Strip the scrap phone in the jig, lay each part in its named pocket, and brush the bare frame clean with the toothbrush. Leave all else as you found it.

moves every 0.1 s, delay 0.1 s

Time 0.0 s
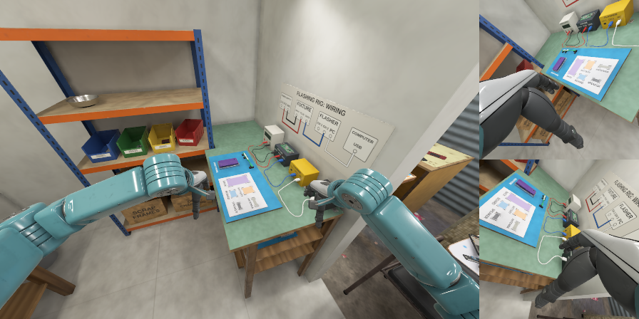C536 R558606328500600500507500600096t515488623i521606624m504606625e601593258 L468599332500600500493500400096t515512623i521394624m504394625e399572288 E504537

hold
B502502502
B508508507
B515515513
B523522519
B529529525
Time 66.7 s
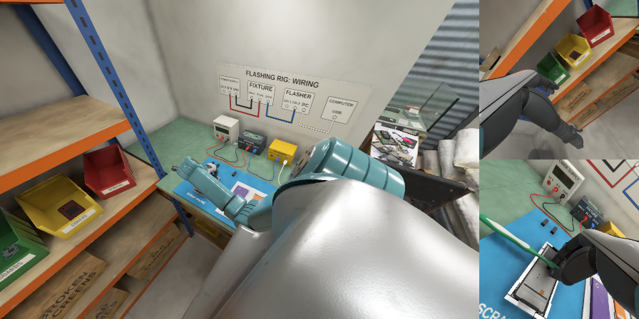C543 R463648371495600503552500586008t515535624i521557625m504558624e509608301 L391596249500600500585500448096t515512623i521394624m504394625e398569167 E441543

Rt501515495i499490496m500496499
R501501500t501514495e502500504
R501498500t501513496i499491497m500497499e504500506
R501495500e504499507
R501491501t502514495i500490496e504498507
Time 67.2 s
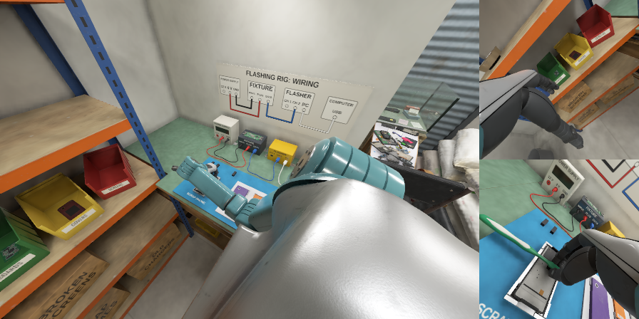C543 R463648371495600503552500586008t515535624i520558625m504559625e510608302 L391596249500600500585500448096t515512623i521394624m504394625e398569167 E441543

R504487503i500490496e504499507
R511484507t501512496i500491497
R523490513499500499500
R534496520499500498500t501515495i499490496m500496498
R540499524499500497500
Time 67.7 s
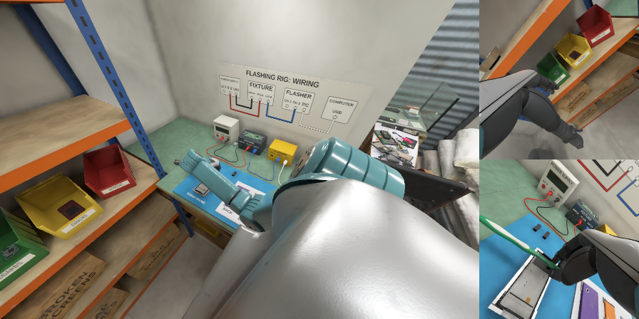C543 R468642374495600503552500586008t515535624i521558625m504559625e515608306 L391596249500600500585500448096t515512623i521394624m504394625e398569167 E441543

R541500525499500498500t502514495
R538501523499499498500
R533502520499499498500t502516495i500489496
R523505514t502517494m501496498
R514509508t502518494i499488495m501495498
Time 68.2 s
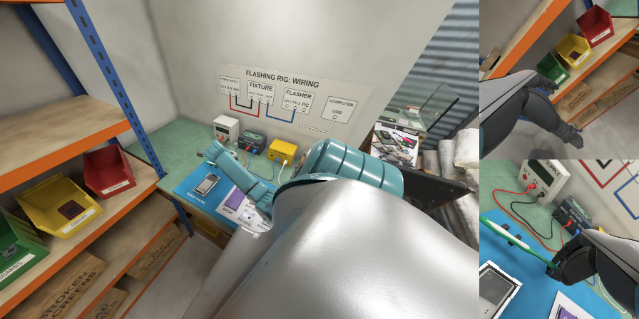C543 R490642386500600500551500586008t515535624i521557625m504559625e527607311 L391596249500600500585500448096t515512623i521394624m504394625e398569167 E441543

R506506503t502517494
R502502501
hold
hold
R500504500501502501500
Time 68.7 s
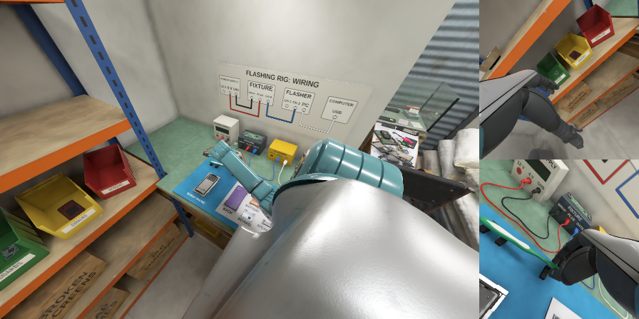C543 R492645388500600500551500586008t515535624i520557625m504559625e528607311 L391596249500600500585500448096t515512623i521394624m504394625e398569167 E441543

R500508499502503503500
R500509499502503504500
R500508499501502503500
R500507500501501502500
R500507500
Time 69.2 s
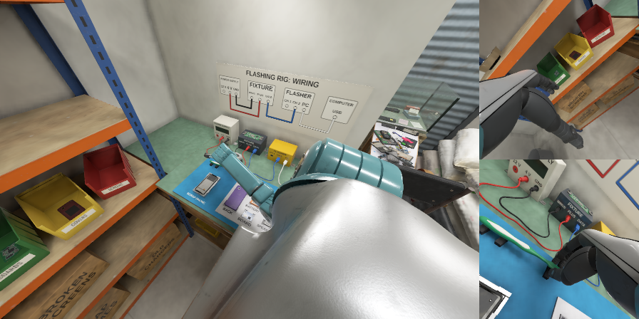C543 R492648388496600503554500584008t515535624i520557625m504559625e528608309 L391596249500600500585500448096t515512623i521394624m504394625e398569167 E441543

hold
hold
hold
Rt501509497i500494498m500498499
Rt500499500i500499500m500499500
Ri500501500m500501500
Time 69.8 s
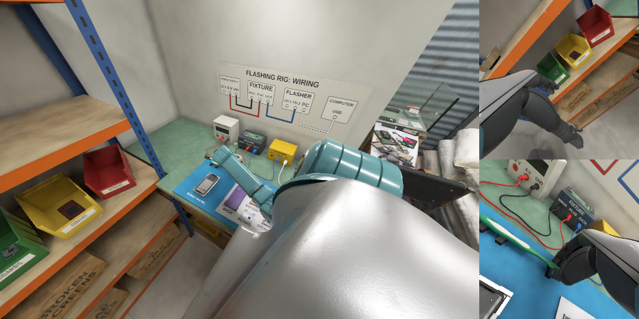C543 R492650388495600503554500584009t515535624i520558625m504559625e529608309 L391596249500600500585500448096t515512623i521394624m504394625e398569167 E441543

Rt500499500i500502500m500502500
Rt500499500i500502500m500503500
Rt500498500i500503500m500503500
Rt500494500i500507500m500506500
hold
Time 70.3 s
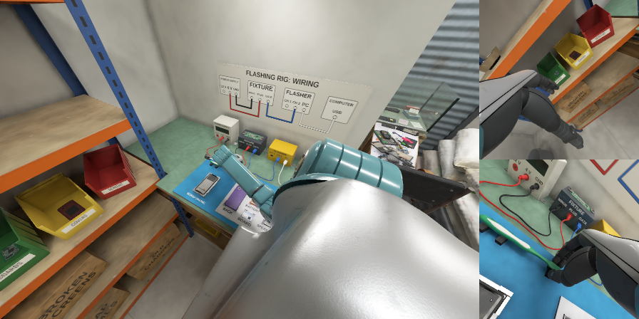C543 R492650388495600503554500584017t515531624i520562625m504563625e529608309 L391596249500600500585500448096t515512623i521394624m504394625e398569167 E441543

hold
hold
R500499500i501501500
R500498500
R500496500m500501500
R500494500
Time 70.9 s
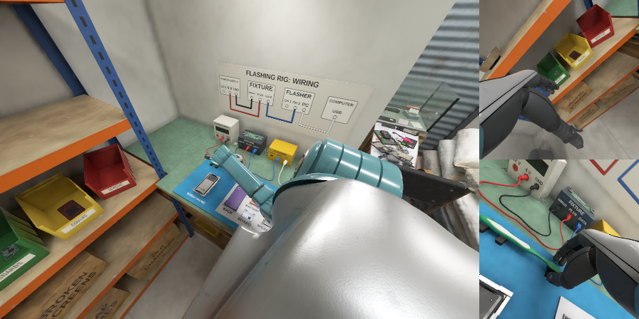C543 R492649388495600503554500584025t515527624i521567625m504567625e529608309 L391596249500600500585500448096t515512623i521394624m504394625e398569167 E441543

R500488500
R500481500
R499476495
R498474487
R498475477
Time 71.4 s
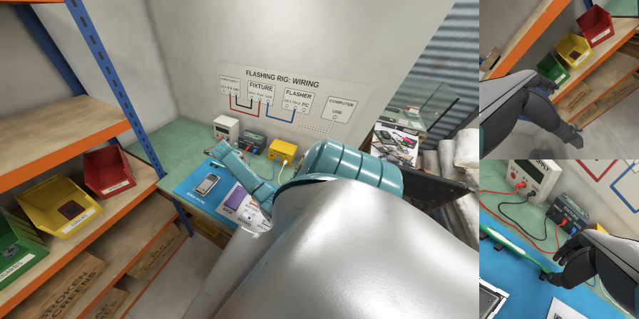C543 R492641387495600504554500584025t515527624i521567625m504567625e529608309 L391596249500600500585500448096t515512623i521394624m504394625e398569167 E441543

R497477467
R496479461
R496479459
R496480459
R496480460
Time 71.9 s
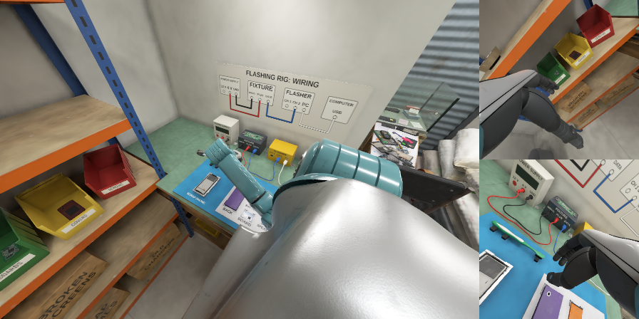C543 R490629370494600504554500584025t515527624i521567625m504567625e529611302 L391596249500600500585500448096t515512623i521394624m504394625e398569167 E441543

R497483464e485505475
R498487472e477505470
R498492483e481502478
R499496493e491500491
hold
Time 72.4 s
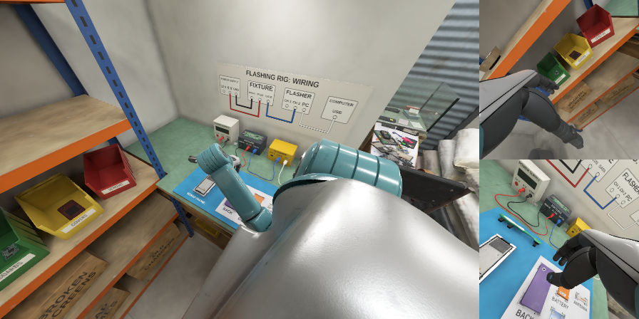C543 R489621353495600504554500584025t515527624i521567625m504567625e523613289 L391596249500600500585500448096t515512623i521394624m504394625e398569168 E441543

hold
hold
hold
hold
hold
